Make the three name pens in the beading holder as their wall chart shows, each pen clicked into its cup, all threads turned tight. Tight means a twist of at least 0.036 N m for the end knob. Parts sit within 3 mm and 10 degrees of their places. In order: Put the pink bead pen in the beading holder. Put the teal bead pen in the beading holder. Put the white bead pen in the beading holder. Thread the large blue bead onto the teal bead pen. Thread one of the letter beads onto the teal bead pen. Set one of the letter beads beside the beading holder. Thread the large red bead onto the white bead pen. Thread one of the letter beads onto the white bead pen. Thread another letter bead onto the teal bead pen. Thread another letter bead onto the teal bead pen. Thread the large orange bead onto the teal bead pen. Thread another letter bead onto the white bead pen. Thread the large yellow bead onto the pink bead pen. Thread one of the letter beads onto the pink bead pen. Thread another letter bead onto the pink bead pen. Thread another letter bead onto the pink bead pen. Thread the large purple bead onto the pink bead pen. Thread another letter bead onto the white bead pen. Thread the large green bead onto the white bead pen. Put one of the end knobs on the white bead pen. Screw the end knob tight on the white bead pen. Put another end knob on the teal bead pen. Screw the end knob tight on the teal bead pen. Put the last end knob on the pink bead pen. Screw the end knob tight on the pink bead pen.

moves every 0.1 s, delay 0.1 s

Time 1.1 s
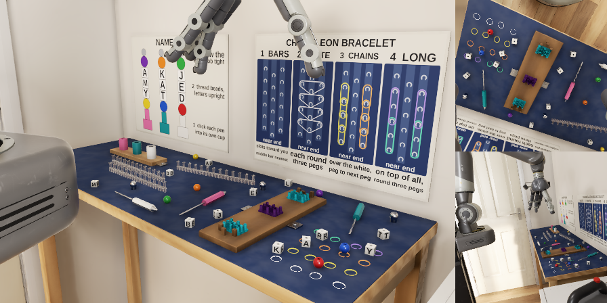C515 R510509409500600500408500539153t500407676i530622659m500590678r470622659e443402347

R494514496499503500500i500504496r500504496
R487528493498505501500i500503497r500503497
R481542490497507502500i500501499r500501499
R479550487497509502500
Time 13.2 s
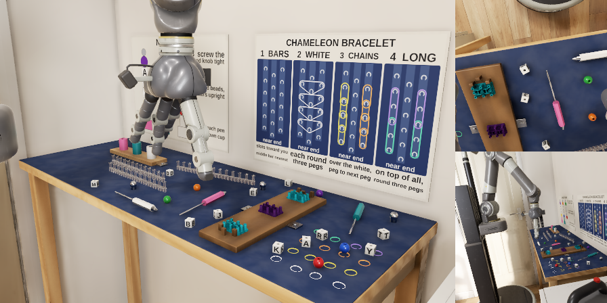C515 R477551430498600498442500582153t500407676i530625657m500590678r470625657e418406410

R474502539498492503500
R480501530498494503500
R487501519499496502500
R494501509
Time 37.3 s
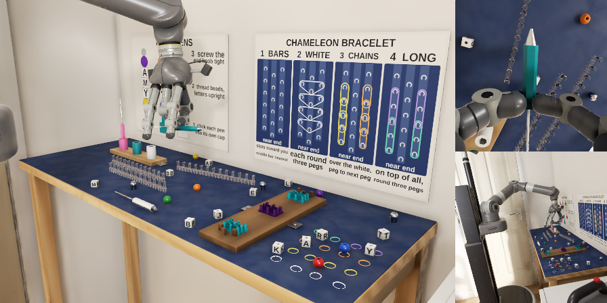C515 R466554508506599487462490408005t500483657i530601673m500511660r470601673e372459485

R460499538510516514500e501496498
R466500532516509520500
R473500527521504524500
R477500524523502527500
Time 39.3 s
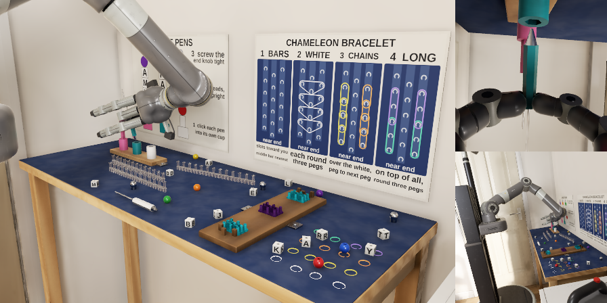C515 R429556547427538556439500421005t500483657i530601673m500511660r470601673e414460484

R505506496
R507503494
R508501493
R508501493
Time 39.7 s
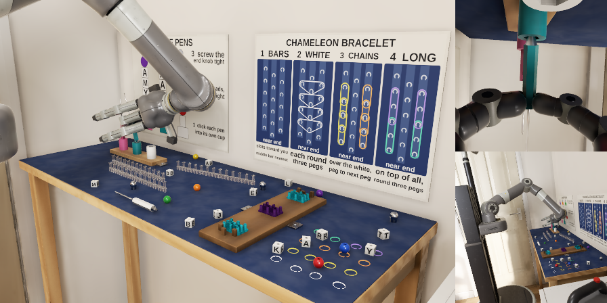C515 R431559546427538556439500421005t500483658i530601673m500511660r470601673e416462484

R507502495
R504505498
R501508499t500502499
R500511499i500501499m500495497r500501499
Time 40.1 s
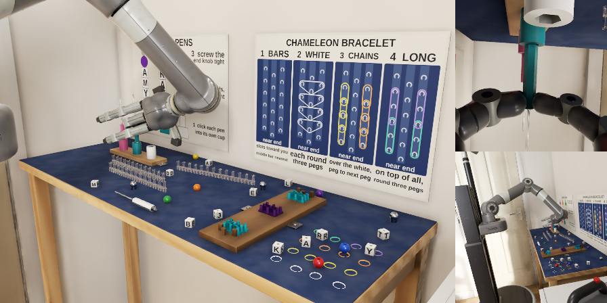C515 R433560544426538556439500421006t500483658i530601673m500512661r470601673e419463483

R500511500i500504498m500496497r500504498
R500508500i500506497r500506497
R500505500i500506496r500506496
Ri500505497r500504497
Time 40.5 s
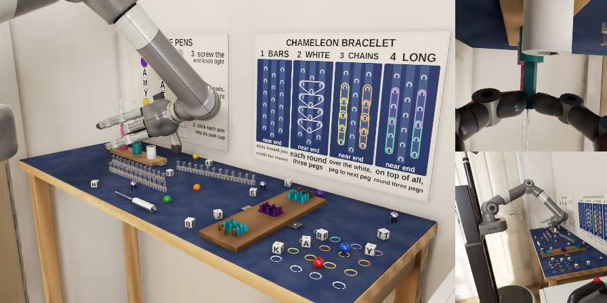C515 R433564544426538556439500421006t500483658i530605671m500512660r470605671e420466484

hold
hold
R500502500t500503499i500501499m500494497r500502499
R500503500t500507497i500499500m500488494r500501500
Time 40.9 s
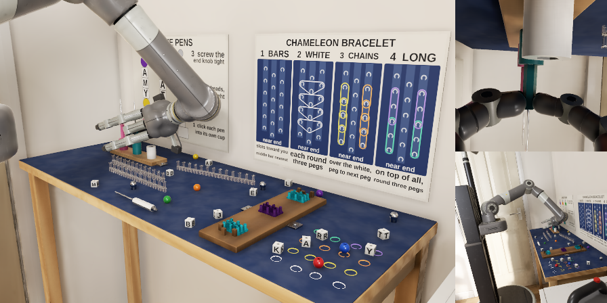C515 R433564544427538556439500421006t500483658i530610668m500512660r470608669e420466484

R500504500t500511494i500497502m500481488r500498502
R500504499t500515491i500493504m500476484r500492505
R500505499i500492505
R500506499i500492505r500493504
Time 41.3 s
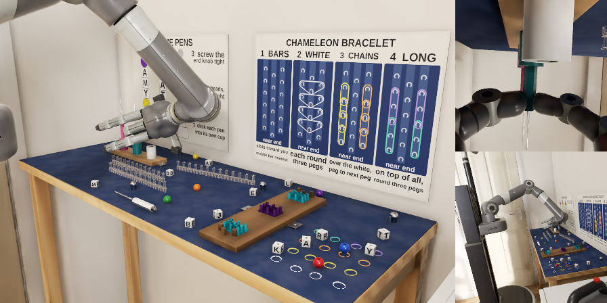C515 R433565544427537557439500421006t500483658i530605671m500512660r470605671e420467484

R500507499i500492504r500494503
R500506499r500495503
R500503500
R500501500i500498501r500497501
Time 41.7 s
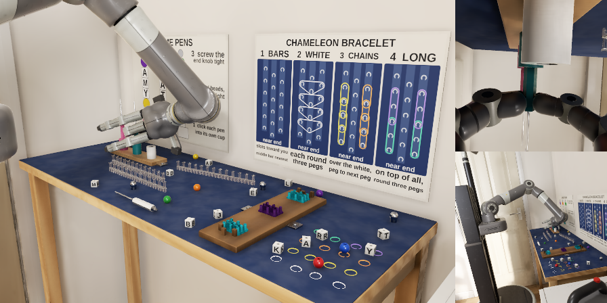C515 R433565544427537557439500421006t500483658i530596676m500512660r470599675e420467484

R500499500e496499501
R500497500e496499501
R500496500t500513492i500499500m500478485r500498501
Rt500511494i500498501m500481488
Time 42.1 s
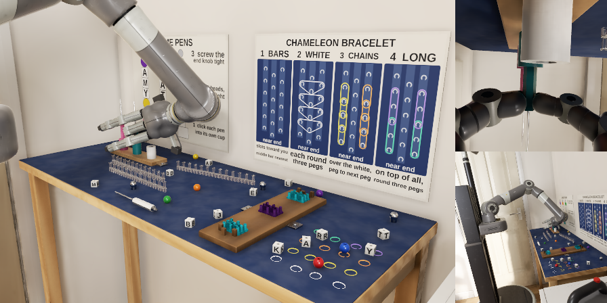C515 R433565544427538556439500421005t500483658i530595676m500511661r470596676e419467485

Rt500513492i500499500m500479486
Rt500514491m500477484
R500497500t500511493m500482488
R500498500t500504498m500493496
R500499500t500499500m500501500
Rt500497500m500502500
R500500499t500496500m500504500
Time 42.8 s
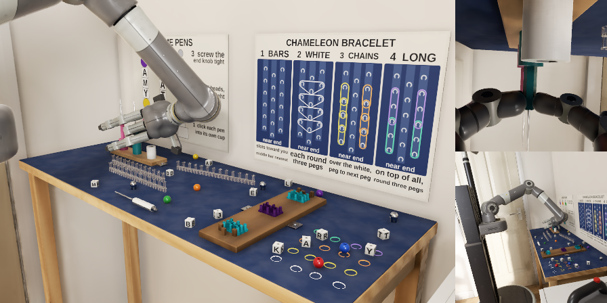C515 R433565544427537557439500421006t500483658i530594676m500512661r470594677e419467485

R503499494499500499500t500495500m500504500
R507498487498500497500t500494500i500515492m500509500r500515492
R511496472495500494500t500496500i500520489r500520488
R513496459491500490500m500505499r500521487
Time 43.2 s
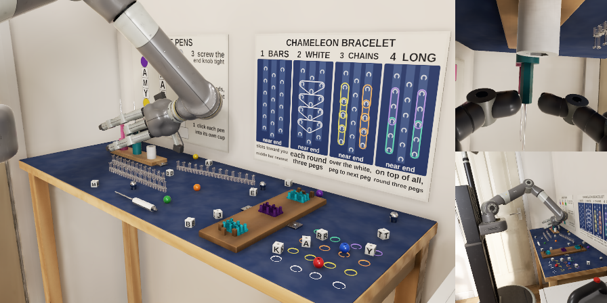C515 R436564540428541556439500421019t500477658i530601673m500519661r470601673e420465484

R512497449488501486500i500514491r500516489
R510499442485501484500i500511492r500511492e470473496
R509501439484500483500i500510492r500508494e466477497
R508503440483500483500t500501500e465482498
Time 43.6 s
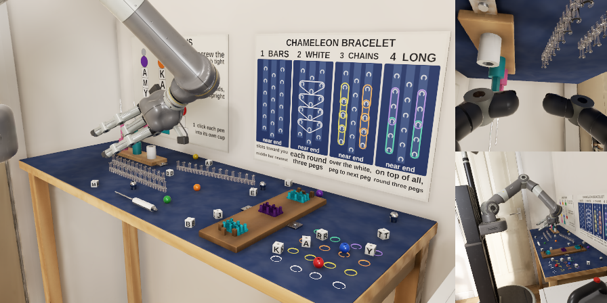C515 R441563516441565548437499422023t500476658i530619661m500522660r470621660e411453481

R508504440483500483500i500504497r500502498e464487499
R508506440483500483500e463494502
R508508440483501483500r500502498e462501504
R508510441482501483500e462508506
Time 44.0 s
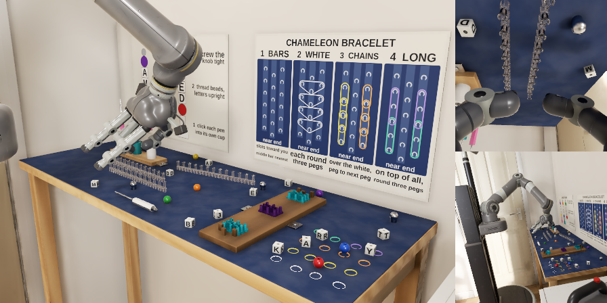C515 R446566490461587531435498424022t500476658i530625657m500522660r470622660e397447480

R508513442482501483500r500504496e462517510
R508516444482501484500e463526513
R507519451484501485500e467533514
R506520459486500487500r500504496e471536513
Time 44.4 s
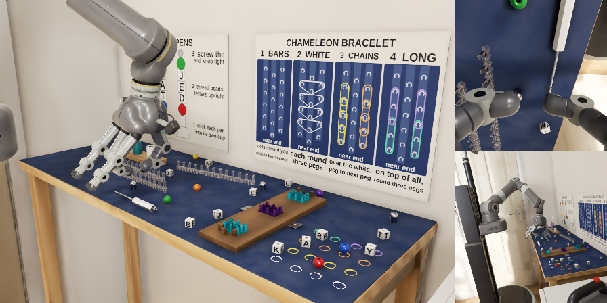C515 R450572465484598509433496426022t500477658i530625657m500522660r470622660e381453483

R504517472490500491500
R502512485494500494500
R501506493
R500502497498500499500
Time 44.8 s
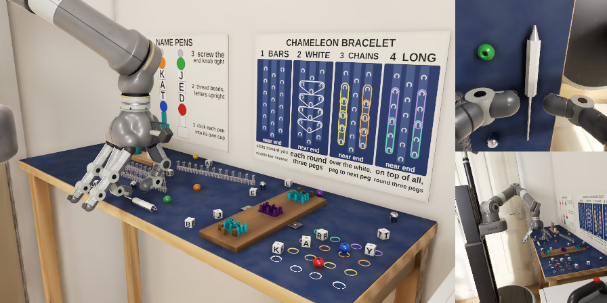C515 R452578454496600497432495427022t500477658i530625657m500522660r470622660e373464487

hold
hold
R500507500t500504500m500496500r500503497
R501514500500501500500t500505500m500495500
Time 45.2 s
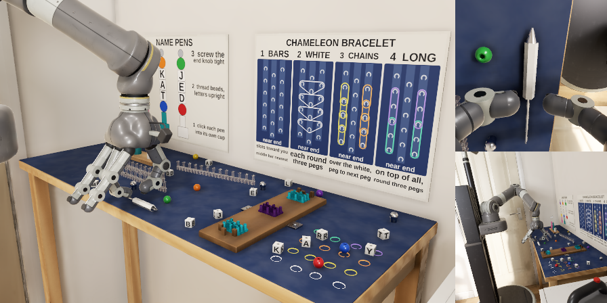C515 R452579454496600496432495427022t500477658i530625657m500522660r470622660e372466488

R501512500
R500506499t500504500m500495500
Rt500503500m500495500
Rt500503500m500495500
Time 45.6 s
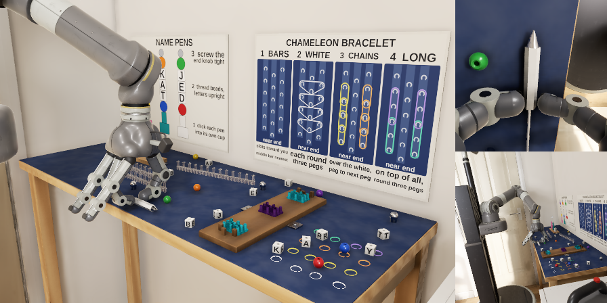C515 R452583454496600496431494427011t500482658i530625657m500516660r470621660e374469489

R500500500t500504499m500495500
Rt500504499m500495500
Rt500500499m500498499
Rt500502498i500497503m500496497r500500499
R500498501i500493506r500496503
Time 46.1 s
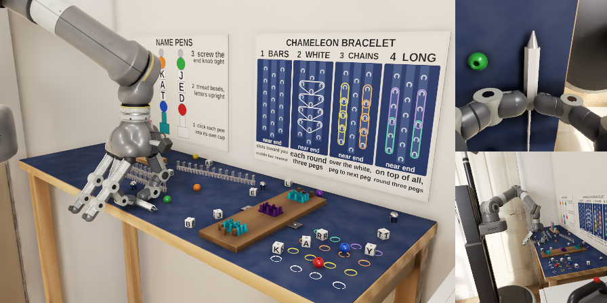C515 R452583454496600496431495427006t500484659i530625657m500512661r470621660e374469489

R500494503t500504498i500491508m500495497r500495504
R498487512i500492506m500495498r500496503
R497482524t500503499i500493505r500498501
R495480539i500496503
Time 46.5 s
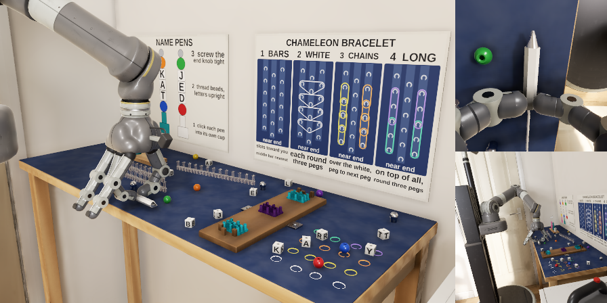C515 R452580456496600496431495427005t500484658i530616665m500512660r470612667e371467488

R493479552502499502500r500501499
R493479557507499507500
R494481557512500512500
R496482557518500518500
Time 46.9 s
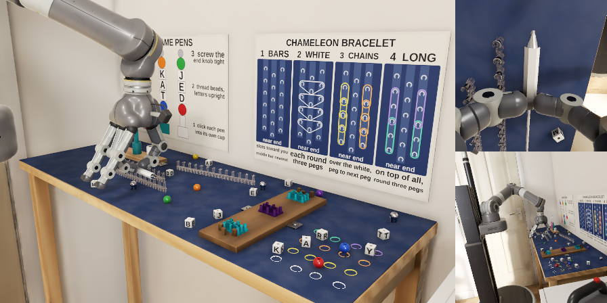C515 R449571477492600500432495427005t500484658i530610669m500512660r470606671e365461484

R496483557523499522500e562470493
R496483557526499524500e569478492
R495483557527499525500e570488492
R495484558527500526500
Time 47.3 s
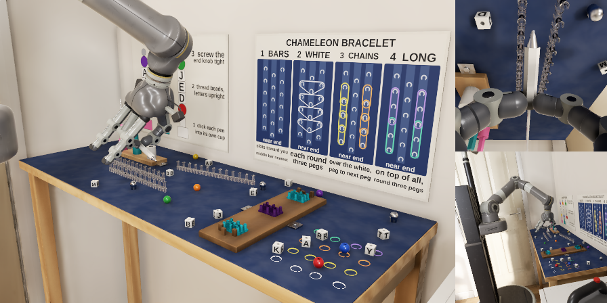C515 R445563503462588528434496425005t500484658i530610669m500512660r470606671e388449482

R496486556525500525500
R498489550523500522500
R498493542519501519500
R498497528513501513500
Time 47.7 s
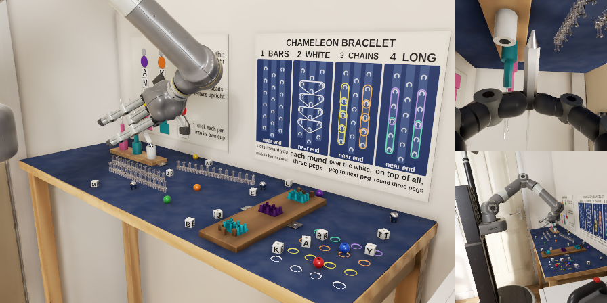C515 R442557528435555553436499423005t500484658i530610669m500512660r470606671e414453480

R499500515508501507500
R500501506505501504500
hold
hold
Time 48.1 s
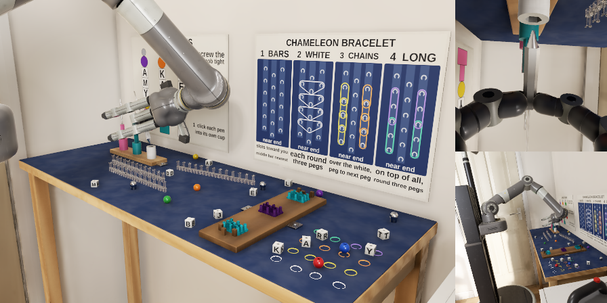C515 R441556536429538559436500423005t500484658i530610669m500512660r470606671e423459480

hold
R500500499
R500501499500500499500
R500504498
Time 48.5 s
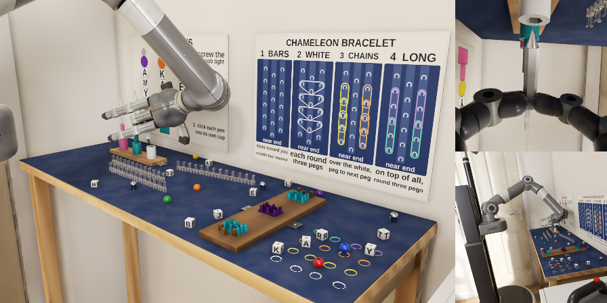C515 R441556536429537560435500424005t500484658i530610669m500512660r470606671e423459480

R501506498
R504507497
R506506495
R508503493
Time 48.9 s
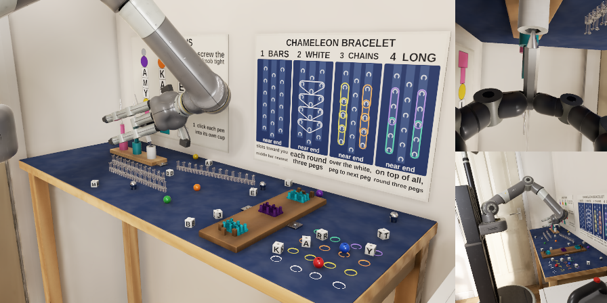C515 R442558535429538560436500424005t500484658i530610669m500512660r470606671e424460480

R509500492
R509500493
R507501494
R503504496
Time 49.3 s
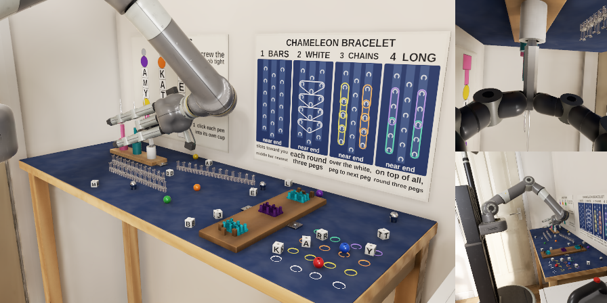C515 R445559532429538560435501424005t500484658i530610669m500512661r470606671e428461479

R501508499i500501499m500494496
R500511500
R500512500
R501509499
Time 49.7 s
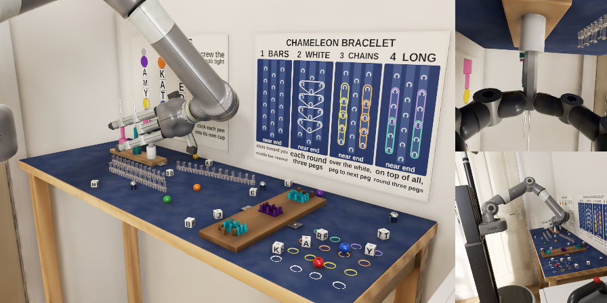C515 R446562532429538560436501423006t500483658i530608670m500512661r470606671e429463479

R501505499e499506503
hold
hold
hold
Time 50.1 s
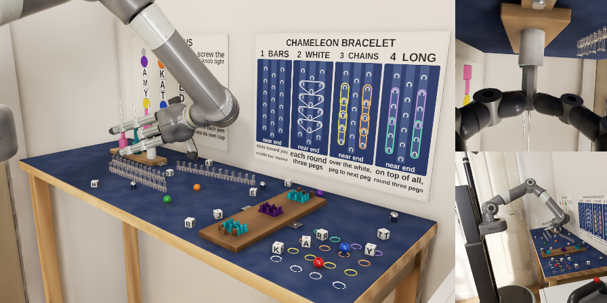C515 R446565532429538560436500423006t500483658i530607671m500512660r470606671e429466480

R500502500t500506497i500506496m500489493r500506496
R500504500t500511494m500482488
R500504500t500514491i500504497m500477484r500504497
R500505500i500499500r500500499
R500506499t500515491r500498501
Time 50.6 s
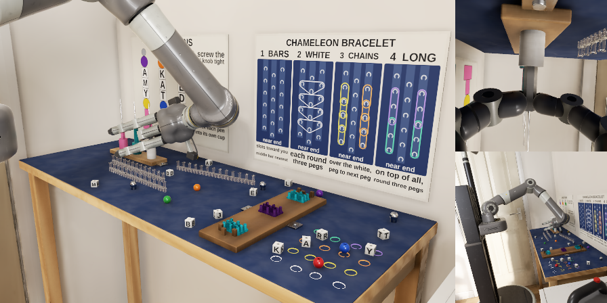C515 R446565532429537560435501424005t500484658i530611668m500512660r470610669e429466480

R500507499t500514492i500495503m500477484
R500507499i500492504r500503498
Rt500515491i500492504m500477485
R500504499i500494503
